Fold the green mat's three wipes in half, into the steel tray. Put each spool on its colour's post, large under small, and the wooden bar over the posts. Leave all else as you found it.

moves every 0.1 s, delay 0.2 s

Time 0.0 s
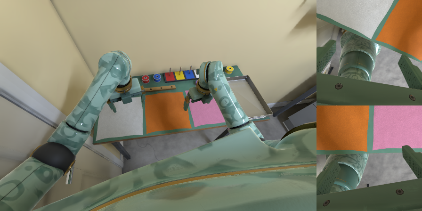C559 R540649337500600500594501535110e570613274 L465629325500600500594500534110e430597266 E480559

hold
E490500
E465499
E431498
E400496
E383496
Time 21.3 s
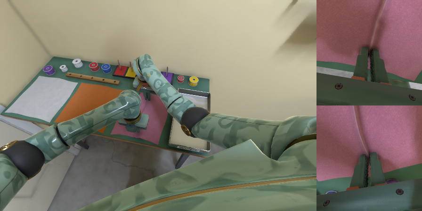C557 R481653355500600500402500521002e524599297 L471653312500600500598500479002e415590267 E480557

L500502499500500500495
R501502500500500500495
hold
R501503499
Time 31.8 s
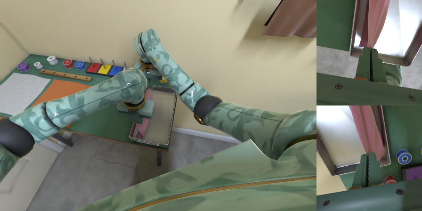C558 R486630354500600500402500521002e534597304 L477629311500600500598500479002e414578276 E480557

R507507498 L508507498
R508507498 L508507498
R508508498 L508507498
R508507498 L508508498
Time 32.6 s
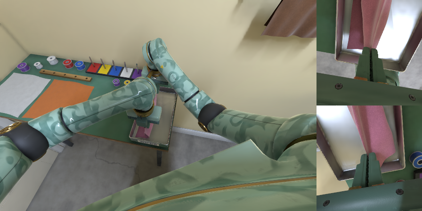C558 R493636353500600500402500521002e538601300 L483636310500600500598500479002e420582275 E480557

R508508498 L507507497
R508507498 L508507498
R508507498e507504497 L509507498
R508507498 L508507498
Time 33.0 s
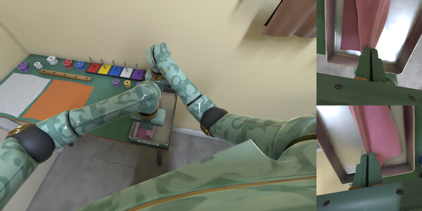C557 R496640352500600500402500521002e540604297 L487640309500600500598500479002e424584274 E480557

R508507498 L508507498
R508507498 L508507498
R508507498 L508507498
R508507498 L508507498
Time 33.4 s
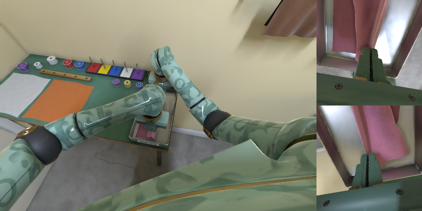C558 R499643351500600500402500521002e542605296 L490643308500600500598500479002e427585274 E480557

R508507498 L508506497
R508507498 L508506497
R508506498 L507506498
R507506498 L507506498
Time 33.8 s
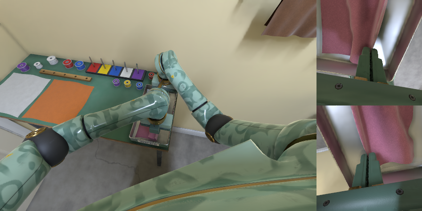C558 R503646351500600500402500521002e544607294 L493646307500600500598500479002e430587274 E480557

R506505498 L507506498
R505505498 L506505499
R505504499 L504504499
R504503499 L503503499
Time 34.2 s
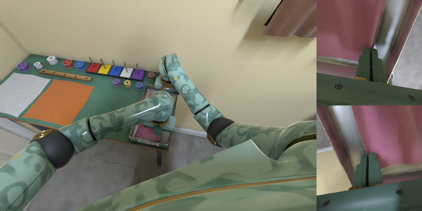C558 R506649350500600500402500521002e546608291 L497649307500600500598500479002e434588273 E480557

R503502499 L503502499
R502502499 L503502499
hold
hold
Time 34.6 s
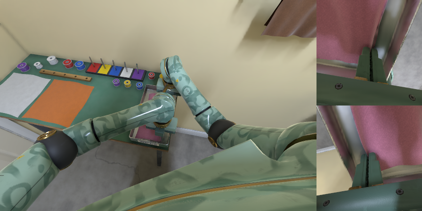C558 R507650350500600500402500521002e546609290 L498650307500600500598500479002e435589273 E480557

hold
hold
R500499500500500500514 L500500500500499501514
hold
L500500499500500500500
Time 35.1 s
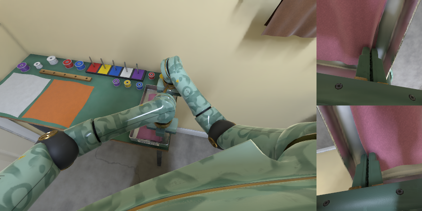C558 R508650350500600500402500521002e546609290 L498650307500600500598500479002e435589273 E480557

hold
hold
L500499500
R500498500 L500497500
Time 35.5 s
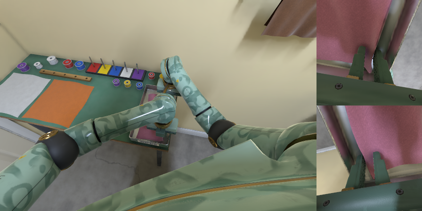C557 R508650350500600500402500521016e546609290 L498650306500600500598500479016e435589273 E480557

R500495500 L500494500
R500489500500500500503 L499489500500500500503
R499484500 L499484500
R498480500500500500509 L497481500500500500508
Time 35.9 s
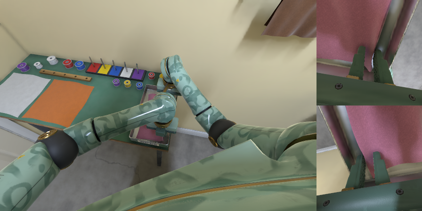C558 R508648350500600500402500521019e547608291 L498648307500600500598500479019e435588273 E480557

R496478500 L496479500
R491481501499500501503 L491482502500500500504
R485488503 L485488503
R479493504500500500504 L480493504500500501504
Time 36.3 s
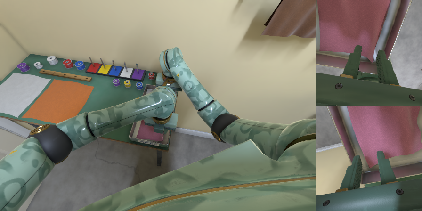C557 R506641350500600500402500521031e549606295 L497641307500600500598500479031e432585275 E480557

R477496505 L478496504
R477497505500500500503e481493507 L477497505500500500503e482501496
R477497505e481492507 L476497505
R477497504500500500504 L476498505500500500504
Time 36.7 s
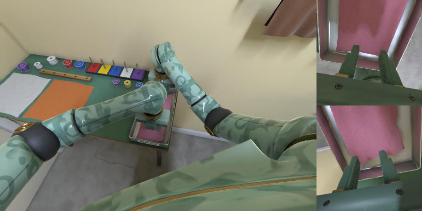C557 R498638352500600500402500521038e543604298 L489638309499600500598501479038e426583276 E480557

R476496504 L476497505
R477496505501500500503 L477497505
R479497504 L480497504
R483498503 L483498503500499500504
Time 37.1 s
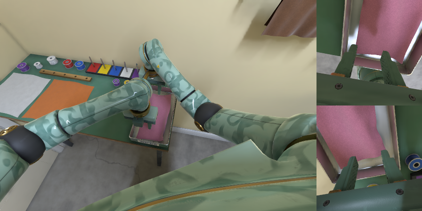C557 R487637354500600499402501521045e532599301 L477637311500600501598500479042e416583273 E480557

R487498502500500501500 L487498502
R492498501 L492499502
hold
hold
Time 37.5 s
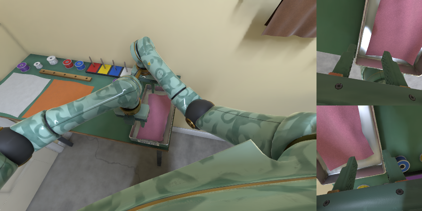C558 R481636355500600499402500521045e527597301 L472636312500600501598500480046e412582272 E480557

hold
B501502500
B506510500
B512521500
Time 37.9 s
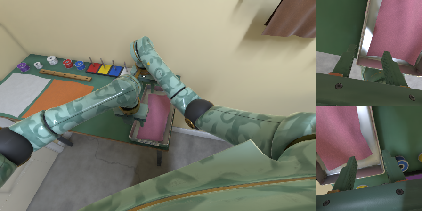C558 R481636355500600500402500521045e527596301 L471636312500600501598500480046e412582272 E480557

B517529500
B519532500
B519531500
L502499499 B516526500
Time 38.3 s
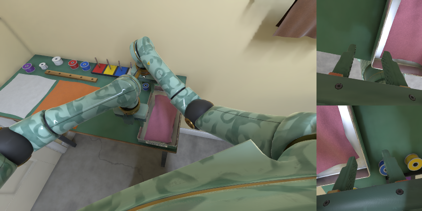C558 R481636355500600500402500521045e527597301 L472636312500600501598500480046e412582272 E480557

B509516500
hold
hold
R502499500
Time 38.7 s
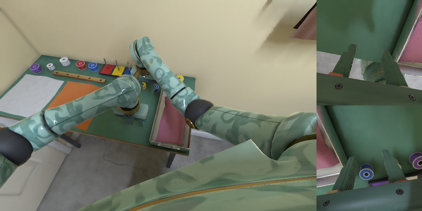C558 R481636355500600500402500521045e527596301 L472636312500600500598500480046e412582272 E480557

hold
hold
hold
hold
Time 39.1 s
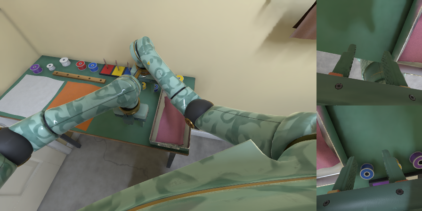C558 R481636355500600500402500521045e527596301 L472636312500600500598500480046e412582272 E480557

B501501500
B503505500
B506510500
B509516500
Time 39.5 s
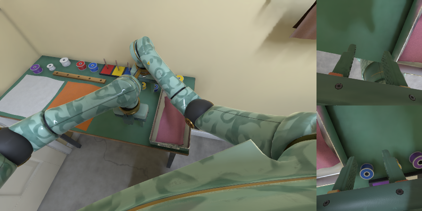C557 R481636355500600500402500521045e526596301 L471636312500600501598500480046e412582272 E480557

B513521500
B516526500
B518531500
B521536500
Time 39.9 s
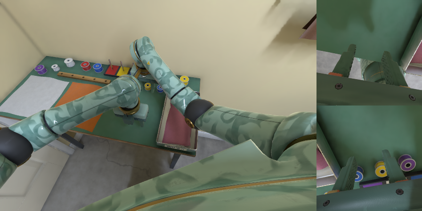C557 R481636355500600500402500521045e528596301 L471636312500600501598500480046e413582272 E480557

B523539500
B525542500
B526544500
B526545500
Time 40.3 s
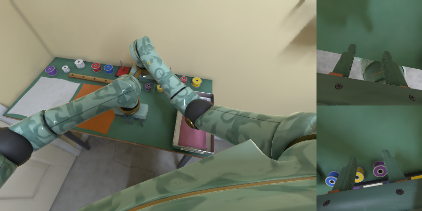C557 R481636355499600500402500521045e526596301 L471636312500600501598500480046e411582272 E480557

B527546500
B527546500
B527545500
B526543500
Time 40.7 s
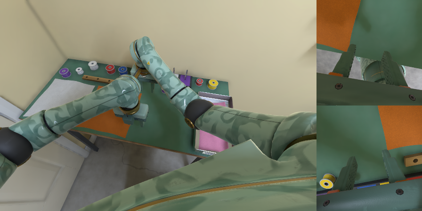C557 R481636355500600500402500521045e529596301 L471636312500600501598500480046e414582272 E480557

B525541500
B522537500
B520534500
B517529500
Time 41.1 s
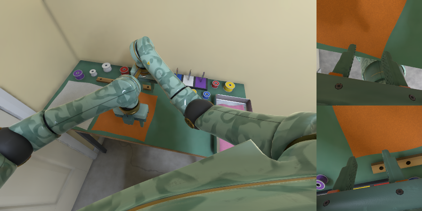C558 R481636355500600500402500521045e527596301 L472636312500600500598500480046e412582272 E480557

B514524500
B511519500
B508514500
B505508500
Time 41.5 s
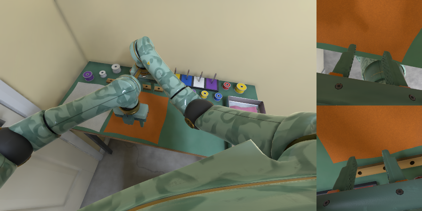C558 R481636355500600500402500521045e528596301 L472636312500600500598500480046e413582272 E480557

hold
hold
hold
hold
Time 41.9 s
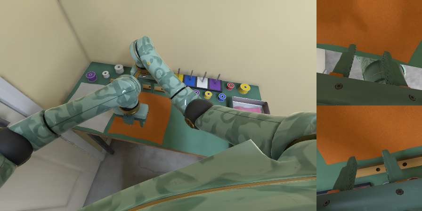C558 R481636355500600500402500521045e526596301 L471636312500600500598500480046e412582272 E480557

hold
Le503507496
Le510521488
Le517532482
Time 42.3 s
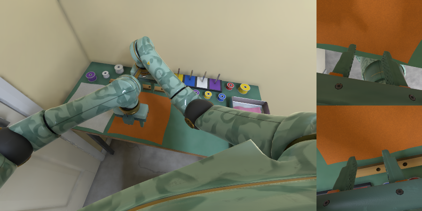C558 R481636355500600500402500521045e527596301 L471636312500600501598500480046e412582272 E480557

Le523534479
Le527532478
Le531529478
Le535527478
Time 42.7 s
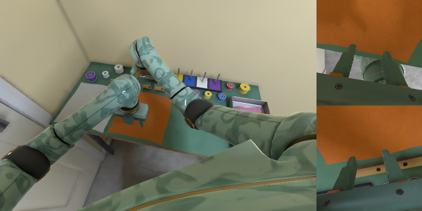C558 R481636355500600500402500521045e527596301 L471636312500600500598500480046e418593265 E480557

Le539523478
Le541518479
Le529510486
hold
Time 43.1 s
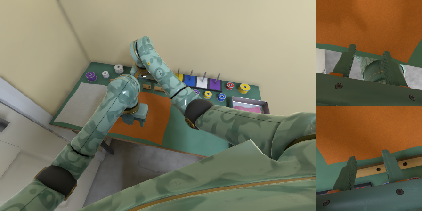C558 R481636355500600500402500521045e527596301 L471636312501600500598500480046e432604256 E480557

hold
hold
hold
R500505499 L500505500
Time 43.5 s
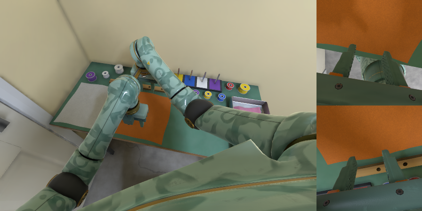C558 R481636355500600500402500521045e527596301 L471636312500600500598500480046e439606253 E480557

R500512499 L499511500
R500518499 L498517500
R500520500 L498519500
R499520500 L498521500
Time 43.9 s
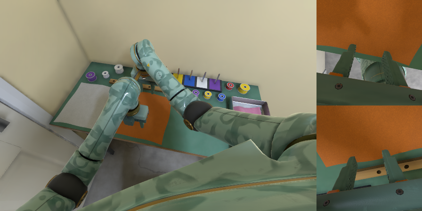C558 R481641355500600499402500521045e525597300 L471640312500600500598500480046e438607252 E480557

R499521500 L499521500
R500518500 L498518500
R500514499 L499514500500501500500
R500507499 L499508500
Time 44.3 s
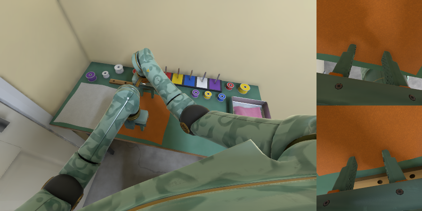C558 R481648355500600499402500521045e523598297 L471648313500600500598501480046e436607251 E480557

R500502500 L500502500
hold
hold
R500500499
R500501499 L500501499
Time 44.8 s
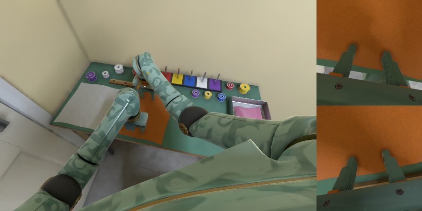C558 R481651355500600500402500521045e522598296 L470651313500600500598500479046e435607251 E480557

R500502500 L500502499
R500502500 L500503499
R500503499 L500503500
R500503499 L500503500
